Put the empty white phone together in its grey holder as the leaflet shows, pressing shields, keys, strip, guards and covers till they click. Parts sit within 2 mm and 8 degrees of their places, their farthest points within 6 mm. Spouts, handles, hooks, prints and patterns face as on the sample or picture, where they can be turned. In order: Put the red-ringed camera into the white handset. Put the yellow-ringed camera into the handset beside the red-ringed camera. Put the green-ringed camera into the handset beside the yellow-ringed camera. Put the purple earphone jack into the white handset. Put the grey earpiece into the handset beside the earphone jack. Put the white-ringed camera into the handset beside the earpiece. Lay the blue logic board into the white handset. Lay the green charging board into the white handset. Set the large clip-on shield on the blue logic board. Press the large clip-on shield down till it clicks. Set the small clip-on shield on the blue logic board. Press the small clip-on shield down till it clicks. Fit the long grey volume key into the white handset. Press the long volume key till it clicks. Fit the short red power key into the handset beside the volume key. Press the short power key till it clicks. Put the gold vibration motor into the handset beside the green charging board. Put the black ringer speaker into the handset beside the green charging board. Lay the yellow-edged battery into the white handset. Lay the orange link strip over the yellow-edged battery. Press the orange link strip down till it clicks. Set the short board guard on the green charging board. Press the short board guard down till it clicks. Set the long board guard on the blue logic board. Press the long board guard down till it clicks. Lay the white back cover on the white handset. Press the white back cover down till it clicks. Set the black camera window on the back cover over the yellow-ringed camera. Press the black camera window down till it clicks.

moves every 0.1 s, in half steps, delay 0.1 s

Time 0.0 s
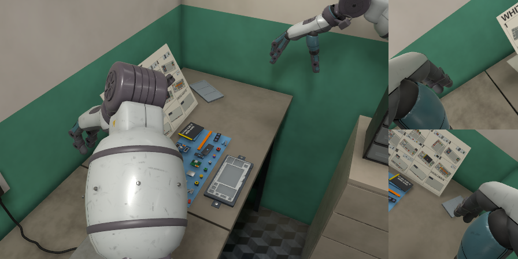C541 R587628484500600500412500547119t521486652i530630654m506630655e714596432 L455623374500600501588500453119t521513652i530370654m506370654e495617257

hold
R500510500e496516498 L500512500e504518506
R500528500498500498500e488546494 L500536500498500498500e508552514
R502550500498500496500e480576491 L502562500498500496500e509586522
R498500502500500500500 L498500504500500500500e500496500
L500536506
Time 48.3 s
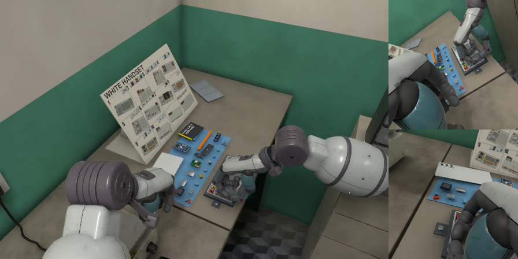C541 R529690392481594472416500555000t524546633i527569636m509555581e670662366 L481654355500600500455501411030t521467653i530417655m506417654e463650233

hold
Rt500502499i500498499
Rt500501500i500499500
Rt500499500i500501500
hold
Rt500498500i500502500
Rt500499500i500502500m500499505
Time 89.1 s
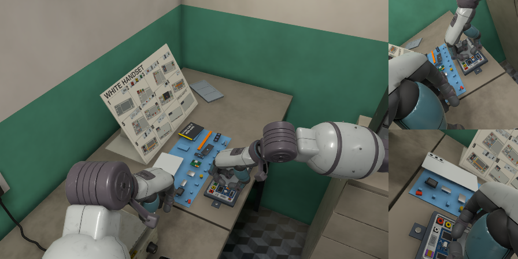C541 R528687402498600497417500555000t524544634i527572636m509554593e665646383 L481654355500600501455501411030t521467653i530417655m506417654e463650233

hold
hold
R500502500
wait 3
R498492504t500499499i500501499
R494486508
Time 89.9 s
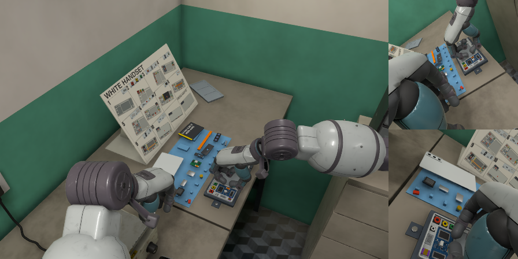C541 R528687403498600497417500555000t524544634i527572636m509554593e666646383 L481654355500600500455501411030t521467653i530417655m506417654e463650233

R483486523
R471492539
R462496553502500498500
R456498561
R454500563502498500500
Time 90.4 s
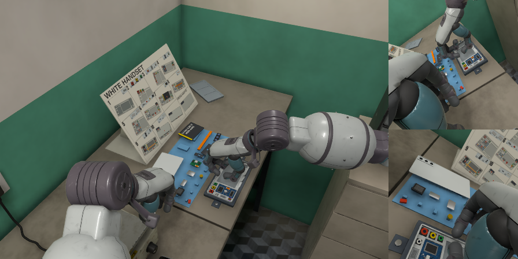C541 R523684410499600498417501555000t524543633i527573635m509554593e659644387 L481654355500600500455500411030t521467653i530417655m506417654e463650233

R454500563
R454500563504500500500
R454500561
R460502553
R469506541
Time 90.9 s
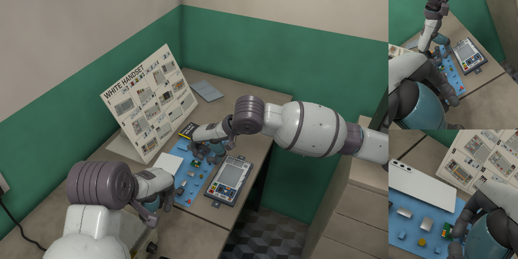C541 R511684427500600499416501554000t524543633i527573635m509554593e644646392 L481654355500600500455500411030t521467653i530417655m506417654e463650233

R485508522
R494508508
hold
R500502500502500500500
hold
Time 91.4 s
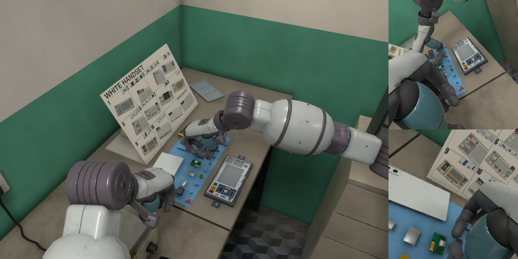C541 R506686432500600500416500555000t524543633i527573635m509554593e639649392 L481654355500600500455500411030t521467653i530417655m506417654e463650233

hold
R498506496
R496510494
R496514492
R496512492
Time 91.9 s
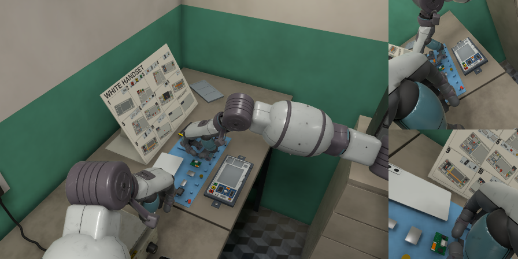C541 R506687432500600500416500555000t524543633i527573635m509554593e638649392 L481654355500600500455501411030t521467653i530417655m506417654e463650233

R496512492
R494512494
R496510496
R498508498
hold
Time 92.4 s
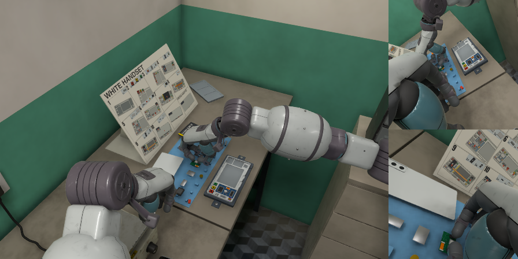C541 R505690430500600500416500555000t524543633i527573635m509554593e638651391 L481654355500600500455501411030t521467653i530417655m506417654e463650233

R500502500
hold
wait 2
Rt500504500i500497500
Rt500505500i500496500
Ri500496500
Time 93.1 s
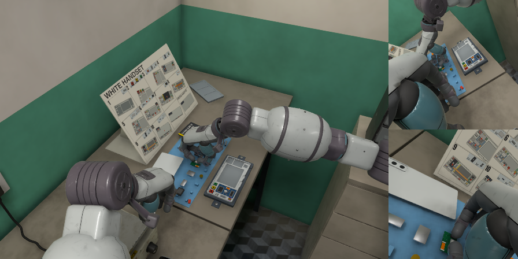C541 R504691430500600500416500555000t524545633i527572635m509554593e638652391 L481654355500600501455501411030t521467653i530417655m506417654e463650233

Rt500504500i500496500
Rt500499500i500499500
Rt501502498i501498498m500500497
Rm500499496
Rt500504498i500497498
Rm500500496
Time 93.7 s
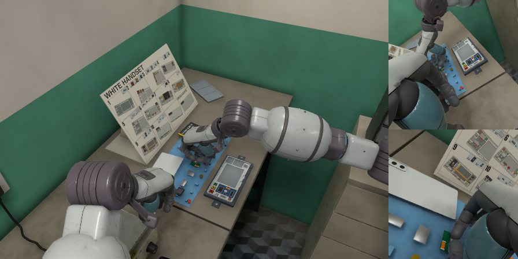C541 R505691430500600500416500555000t524547633i528570635m509554590e638652391 L481654355500600500455501411030t521467653i530417655m506417654e463650233

R500500500i500496499m500500496
Rm500500496
R500496500m500500496
R500488500
R512480500m500501497
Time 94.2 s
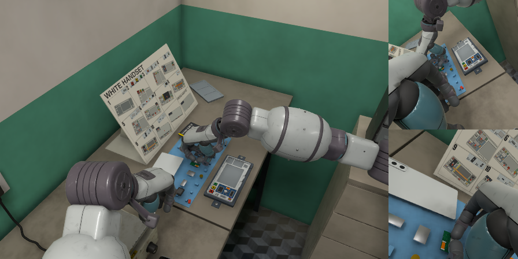C541 R505690430500600500416500555000t524547633i527570635m509554584e638651391 L481654355500600501455501411030t521467653i530417655m506417654e463650233

R532476499
R556482500
R576492500
R584498499e584460487
R584500499e575492470
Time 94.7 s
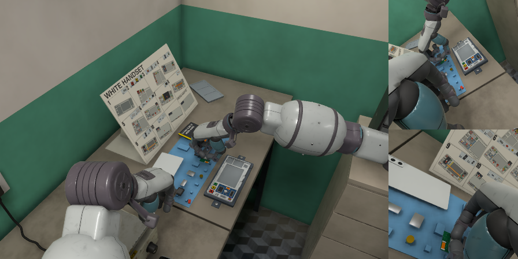C541 R515686430500600501416500555000t524547633i527570636m509555581e649644392 L481654355500600501455501411030t521467653i530417655m506417654e463650233

R584502499e569512458
R584504499e569508458
R572506500500502498500
R552516500
R528520499
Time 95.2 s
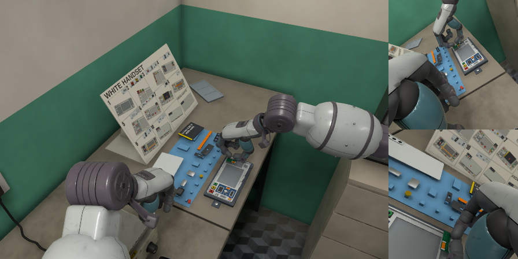C541 R537686430500600501416499555000t524547633i527570636m509555581e668644382 L481654355500600501455501411030t521467653i530417655m506417654e463650233

R510518502
R502510502
R500504500
hold
hold
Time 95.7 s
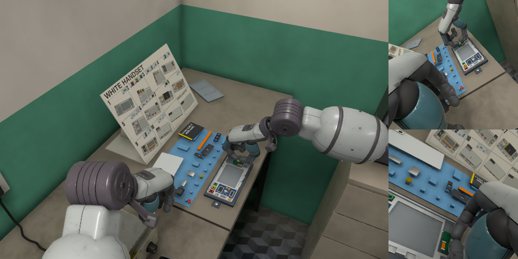C541 R540690431500600501417500555000t524547633i527570636m509555581e670645380 L481654355500600500455501411030t521467653i530417655m506417654e463650233

hold
R500502500500502504500
R502502498500504508500
R504504498500504508500
R502504498
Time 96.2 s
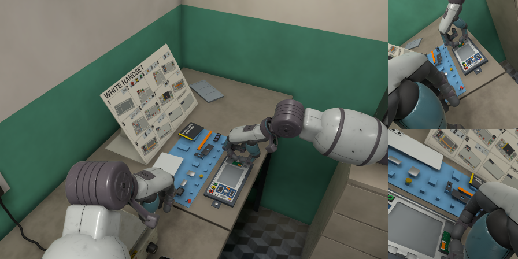C541 R540690430498600501417498556000t524547633i527570636m509555581e671647378 L481654355500600500455501411030t521467653i530417655m506417654e463650233

R500504500
hold
hold
hold
hold
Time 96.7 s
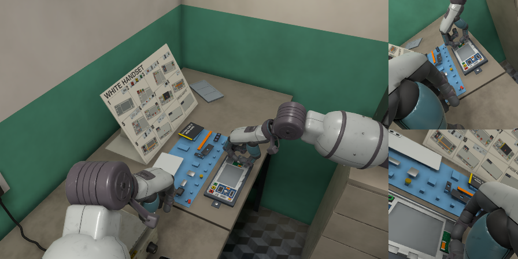C541 R541691430496600501418496557000t524547633i527570636m509555581e672649377 L481654355500600500455501411030t521467653i530417655m506417654e463650233

R500502500
R500504500
R500504500
R500502500502500502500t501502499i501497498
R500502500t500501500i500499500
R500502500500500500500t500499500i500501500
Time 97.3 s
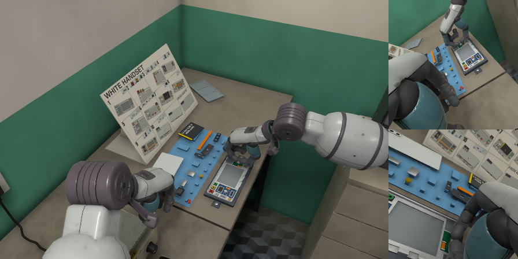C541 R541691430495600502418495557000t524547633i527569635m509555581e672649376 L481654355500600500455501411030t521467653i530417655m506417654e463650233

hold
Rt500498500i500502500
Rm500499505
R500498500m500500507
R500490500m500500506
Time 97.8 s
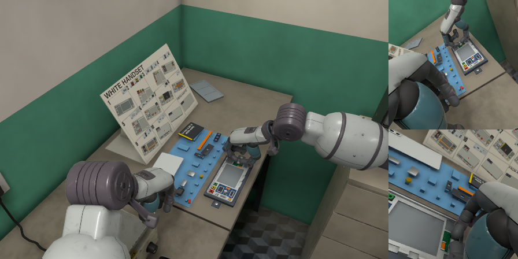C541 R540691430495600501418496557000t524545633i527571636m509554584e672649376 L481654355500600500455501411030t521467653i530417655m506417654e463650233

R502482500m500500504
R504478504m500500504
R506478508
R506484512m500500503
R506494512
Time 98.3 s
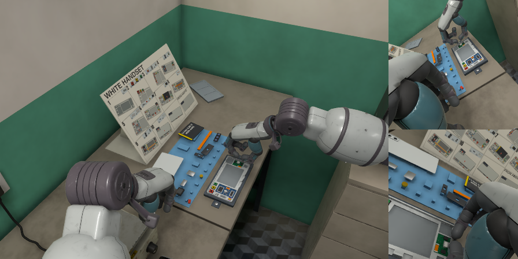C541 R541687431495600501418495557000t524545633i527571636m509554591e672648377 L481654355500600501455501411030t521467653i530417655m506417654e463650233

R504500506498500498500
hold
R500500500500500500500
hold
R500498500t500498500i499502500
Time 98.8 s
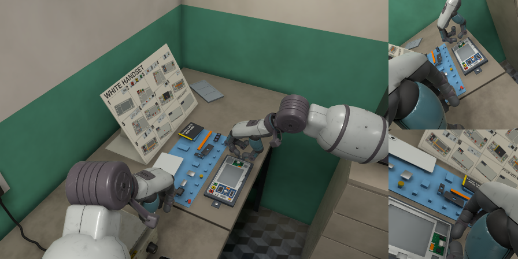C541 R542686433496600501418496557000t524545633i527571636m509554592e672647377 L481654355500600500455501411030t521467653i530417655m506417654e463650233

R496492500t500495500i499505500
R492488498500498500500t500493500i499507500
R482488495500490500500t500495500
R472492491500480500500
R466496489500472500500
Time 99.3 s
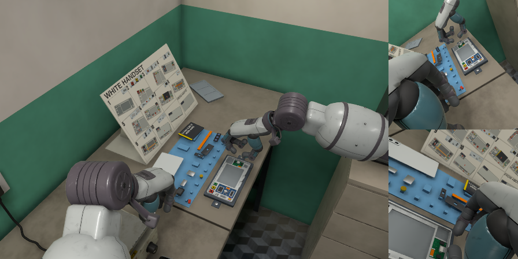C541 R539684432496600501415496553007t524539633i526578636m509554593e671645379 L481654355500600500455501411030t521467653i530417655m506417654e463650233

R464498489500464500500
R466500491500460502500
R466500491500460502500
R466500491500462502500
R464498491498462502500
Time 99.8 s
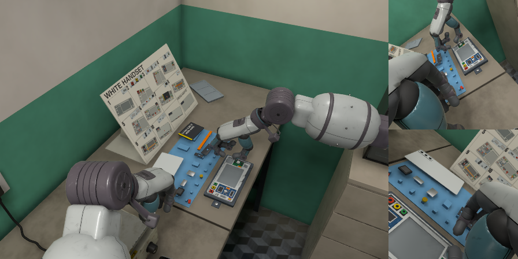C541 R530684429496600500403496523008t524538633i526579636m509554593e666637387 L481654355500600500455500411030t521467653i530417655m506417654e463650233

R464500491498460502500
R466500491500460502500
R466500491500460502500
R466500489500462500500
R464500489500462500500
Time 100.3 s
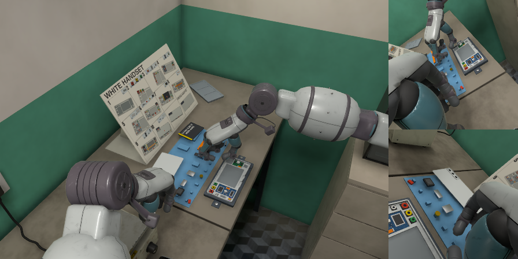C541 R521684426495600498401495487008t524538633i526579636m509554593e655636393 L481654355500600500455500411030t521467653i530417655m506417654e463650233

R464500491500460500500
R464498491498460500500
R466498491498462500500
R466500491500462502500
R466500491500462500500
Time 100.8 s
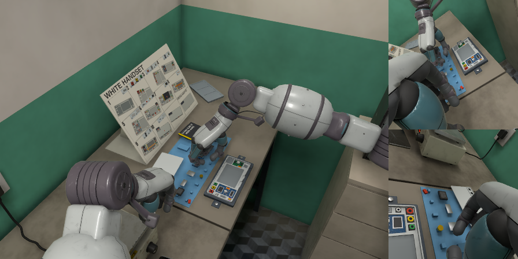C541 R511684423495600496412494453008t524538633i526579636m509554593e638643396 L481654355500600500455500411030t521467653i530417655m506417654e463650233

R464500489500462500500
R464500491502460500500
R464500491502460500500
R464500491500462500500
R468506491500468500500
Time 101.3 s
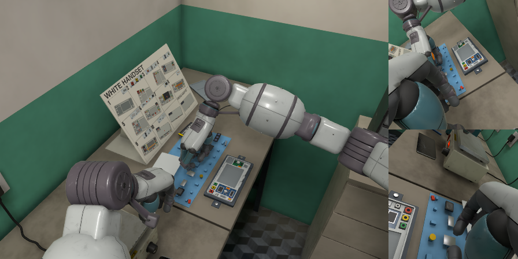C541 R502684420496600496434494425008t524538633i526579636m509554593e618647397 L481654355500600500455500411030t521467653i530417655m506417654e463650233

R472514491500476500500
R484516494500486498500
R494512498
R500506502
hold
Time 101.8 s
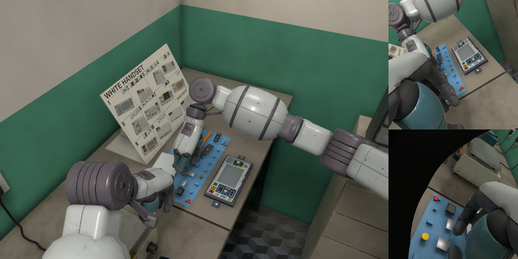C541 R497687419497600495447494416008t524538633i526579636m509554593e606648397 L481654355500600500455500411030t521467653i530417655m506417654e463650233

hold
hold
R502504496
R506510494
R508514494500502502500
R506512496
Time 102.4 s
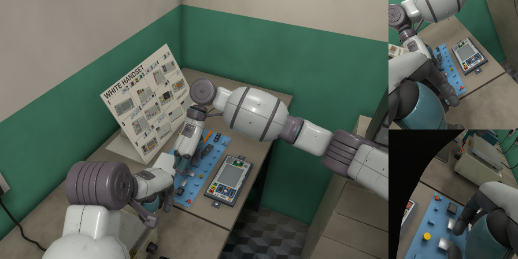C541 R498688418497600495447494416008t524538633i526579636m509554593e607649396 L481654355500600501455501411030t521467653i530417655m506417654e463650233

R506512494
R504512496
R504512498
R502510500
hold
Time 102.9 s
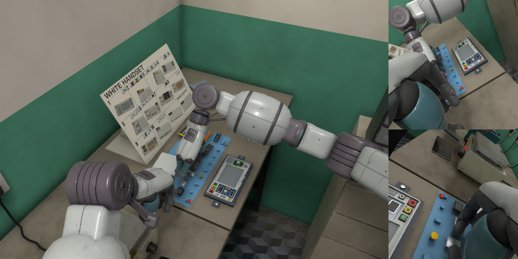C541 R499691417496600495446494416008t524538633i526579636m509554593e610650395 L481654355500600501455501411030t521467653i530417655m506417654e463650233

hold
Rt500503500i500498500
Rt500506500i501494500
hold
hold
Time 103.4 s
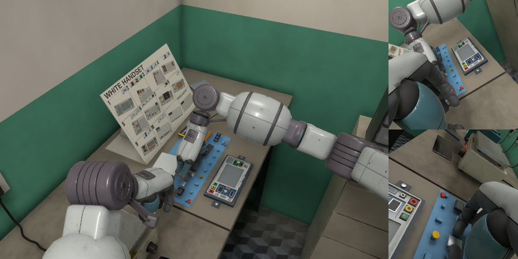C541 R499692417496600495446494416004t524540633i526577636m509554593e610650395 L481654355500600501455501411030t521467653i530417655m506417654e463650233

Rt500500499i500498498
Rt501502498i501496497m500500497
Rm500499496
R500500500
Rt500503499i500496499m500500496
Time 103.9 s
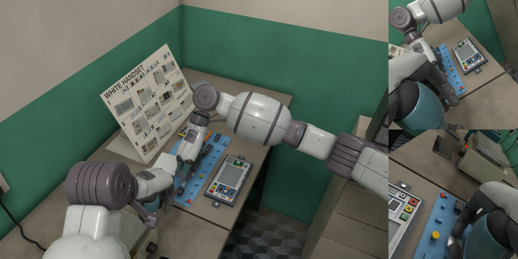C541 R499692417496600495446494416003t524541633i527575635m509554590e610650395 L481654355500600501455501411030t521467653i530417655m506417654e463650233

Rm500500496
Rm500500496
Rm500500496
R500492500
R502484500500502500500
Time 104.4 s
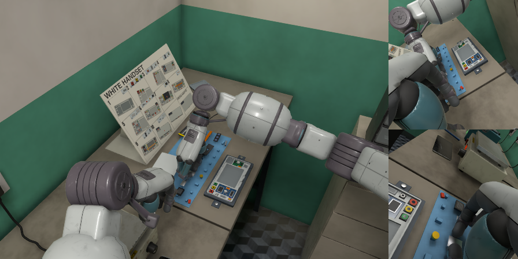C541 R499692417496600495446494416003t524541633i527575636m509553584e610650395 L481654355500600501455501411030t521467653i530417655m506417654e463650233

R504478498500510500500m500501498
R506478496500518500500
R512482492500528500500
R516488488500534500500
R520494487500536500500
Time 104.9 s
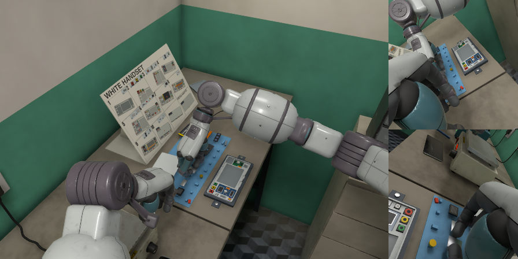C541 R500687416496600496436494424003t524541633i527574636m509555581e616649396 L481654355500600501455501411030t521467653i530417655m506417654e463650233

R520496485500538502500
R522498485500538502500
R520500485500538502500
R520500487500538500500
R520502485498538500500
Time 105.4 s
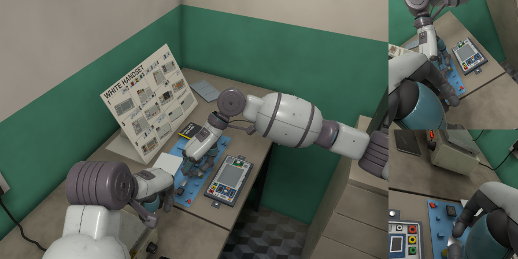C541 R506686413495600498414494450003t524541633i527574636m509555581e633648394 L481654355500600501455501411030t521467653i530417655m506417654e463650233

R520500485500536502500e562476494
R522500485500536502500
R522500485500538502500
R520500485500538500500
R520500485500536500500
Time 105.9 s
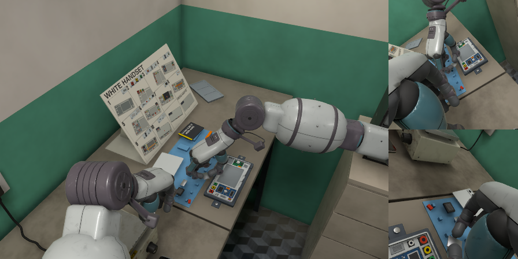C541 R511686410494600499402494482003t524541633i527574636m509555581e649642393 L481654355500600501455501411030t521467653i530417655m506417654e463650233

R520500485500536500500
R520502485500538500500
R520500485500538502500
R520500485500538500500
R520502485500538500500
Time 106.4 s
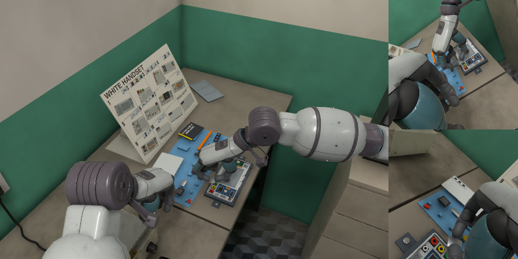C541 R516686406494600501402493516003t524541633i527574636m509555581e658640389 L481654355500600501455501411030t521467653i530417655m506417654e463650233

R518502487502538500500
R518504487502536500500
R518506487500532500500
R516512490500524500500
R510514494500514498500
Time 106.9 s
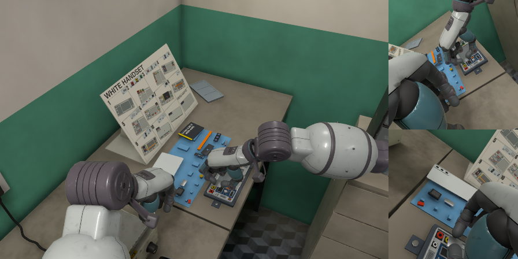C541 R521687403494600503412493547003t524541633i527574636m509555581e662649382 L481654355500600501455501411030t521467653i530417655m506417654e463650233

R502514498
hold
hold
hold
hold
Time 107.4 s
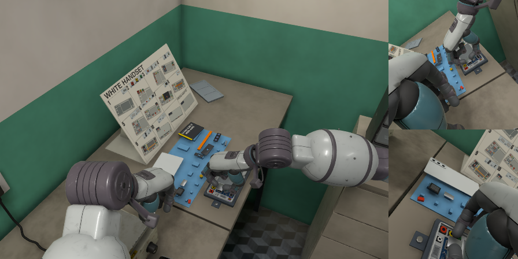C541 R523689402495600503415494552003t524541633i527574636m509555581e662652380 L481654355500600500455501411030t521467653i530417655m506417654e463650233

R500502500
R500506500502500500500
R500508500
R500508500
R500506502
hold
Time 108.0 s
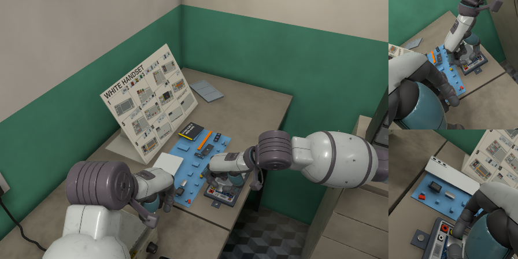C541 R523691402495600504415493552003t524541633i527574636m509555581e662653380 L481654355500600500455501411030t521467653i530417655m506417654e463650233

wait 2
Rt500502499i500498499
Rt500500501i500499500
Rt500499500i500501500
hold
Rt500498500i500502500
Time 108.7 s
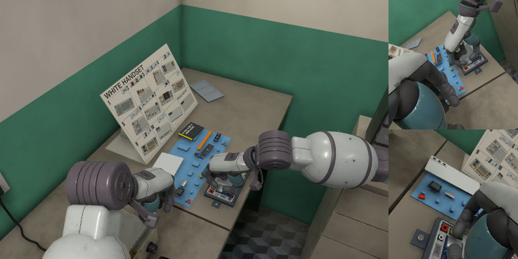C541 R523691402495600504415493552003t524541634i526575636m509555581e662653380 L481654355500600501455501411030t521467653i530417655m506417654e463650233

hold
Rt500498500
hold
hold
R504498498498500498500t500496501i500502500
R510496498496500496500
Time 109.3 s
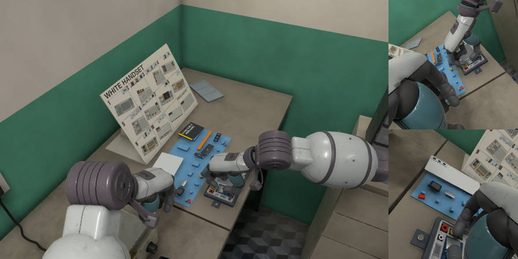C541 R523691402495600504415493552006t524539633i526576636m509555581e662653380 L481654355500600501455501411030t521467653i530417655m506417654e463650233

R516496498496500496500m500500501
R520498495498500496500t500501500m500499506
R518502495498500494500m500500508
R512504498496500494500m500500508
R506508500m500500506
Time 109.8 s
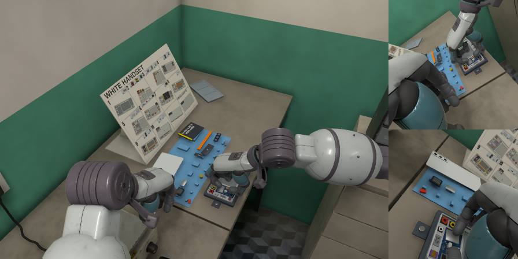C541 R527690401499600502415498553009t524537634i526578636m509554586e664650380 L481654355500600501455501411030t521467653i530417655m506417654e463650233

R502514500i499500499
R500518500m500500502
R500524500i499501500
R502528500
R502534500i499502502
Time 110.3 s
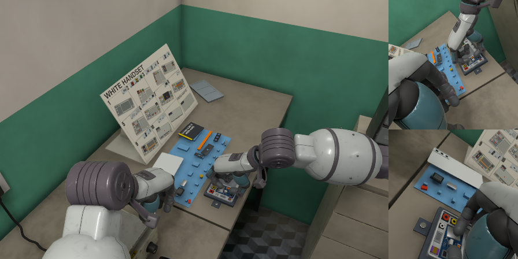C541 R527692401499600500415499553007t524538633i527577633m509554592e664650380 L481654355500600501455501411030t521467653i530417655m506417654e463650233

R502536500i499502503
R502536500i499503504
Rt501499502
Ri499503505
Ri499504505
Rt501499503
R502538498i499505506
R502542498i498505506
R502546500i498506506
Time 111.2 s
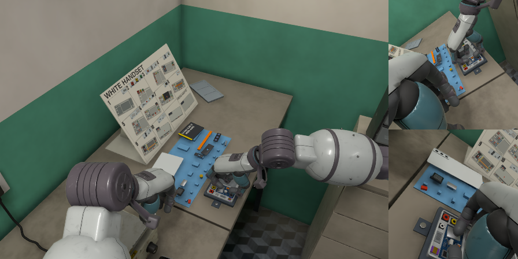C541 R527692401499600500415499553006t524539633i527577633m509554592e664650380 L481654355500600501455501411030t521467653i530417655m506417654e463650233

R502550500
R502552498t501498503i498507507
R504554498i498508507
hold
Rt501497503i498509508
R502554500
R502552500
R502544498i497510508
R504536498t501497503i497511508
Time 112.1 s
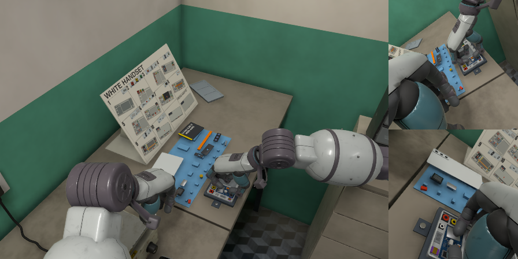C541 R527692401498600500415498553006t524539633i527576634m509554592e664651380 L481654355500600501455501411030t521467653i530417655m506417654e463650233

R504526498t501496503i497511508
R502518498i497512508
R502510500t501496502
R502502500
R500496502t500499500
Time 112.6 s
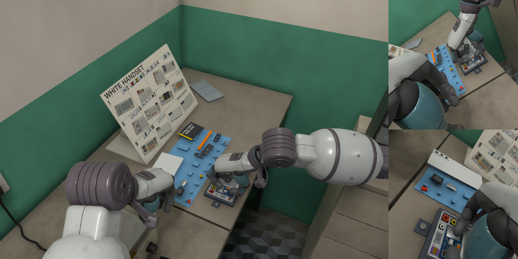C541 R527691401499600500415499553010t525536636i526579637m509554593e664650380 L481654355500600501455501411030t521467653i530417655m506417654e463650233

R500490504t499502498
R502486506i499505501
R504484508t499502498i500498498
R504488510i502492495
R504496512i502492495
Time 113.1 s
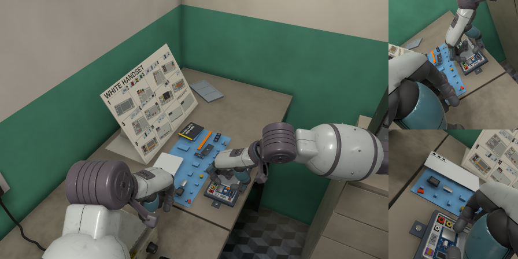C541 R528687402500600500415500553013t524537634i524588641m509554593e664648382 L481654356500600501455501411030t521467653i530417655m506417654e463650233

Ri501494496
hold
Ri500499499
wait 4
R502504500
hold
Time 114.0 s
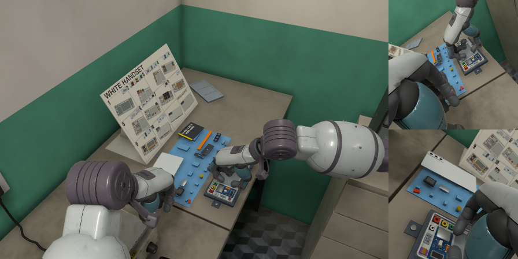C541 R528687403500600500415500553008t524538633i526579635m509554593e665647382 L481654355500600501455501411030t521467653i530417655m506417654e463650233

R500502500
hold
hold
R496498498500500498500t500498500i500502500
R492494498
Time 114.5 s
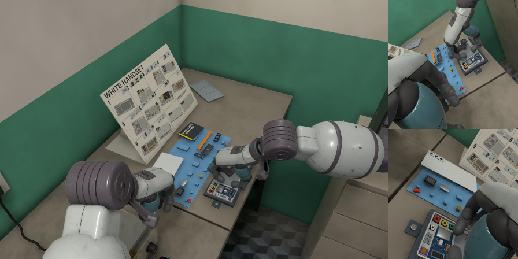C541 R528687403500600500415500553008t524538633i526579635m509554593e665647382 L481654355500600501455501411030t521467653i530417655m506417654e463650233

R490500498498500496500
R490510498
R492516498498500496500
R496516500498500496500
R500514500
